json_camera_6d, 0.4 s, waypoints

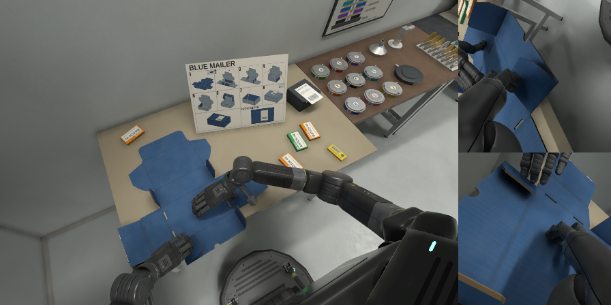R -47 208 908, -4 51 86, -88 39 -27, 96, tips 15 -37 105, 21 130 107, 4 131 108, -13 131 105, -31 125 83. L -206 352 783, -33 25 91, -83 38 -41, 96, tips 15 36 106, 21 -132 105, 4 -130 108, -13 -131 104, -31 -125 83. Base. Camera 885, 1 -51 -86
{"right": {"position": [-0.047, 0.208, 0.908], "rotation": [0.469, 0.767, -0.438, -0.883, 0.386, -0.268], "gripper": 0.096, "thumb": [0.015, -0.037, 0.105], "index": [0.021, 0.130, 0.107], "middle": [0.004, 0.131, 0.108], "ring": [-0.013, 0.131, 0.105], "little": [-0.031, 0.125, 0.083]}, "left": {"position": [-0.206, 0.352, 0.783], "rotation": [0.449, 0.890, -0.077, -0.829, 0.383, -0.408], "gripper": 0.096, "thumb": [0.015, 0.036, 0.106], "index": [0.021, -0.132, 0.105], "middle": [0.004, -0.130, 0.108], "ring": [-0.013, -0.131, 0.104], "little": [-0.031, -0.125, 0.083]}, "base": [0.000, 0.000, 0.000]}

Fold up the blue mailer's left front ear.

{"right": {"position": [-0.046, 0.211, 0.912], "rotation": [0.468, 0.766, -0.440, -0.883, 0.387, -0.266], "gripper": 0.096, "thumb": [0.015, -0.036, 0.105], "index": [0.021, 0.130, 0.107], "middle": [0.003, 0.129, 0.110], "ring": [-0.013, 0.131, 0.105], "little": [-0.031, 0.125, 0.084]}, "left": {"position": [-0.205, 0.354, 0.794], "rotation": [0.415, 0.905, -0.097, -0.844, 0.343, -0.411], "gripper": 0.096, "thumb": [0.015, 0.036, 0.107], "index": [0.021, -0.129, 0.108], "middle": [0.004, -0.130, 0.108], "ring": [-0.013, -0.131, 0.104], "little": [-0.031, -0.126, 0.083]}, "base": [0.000, 0.000, 0.000]}
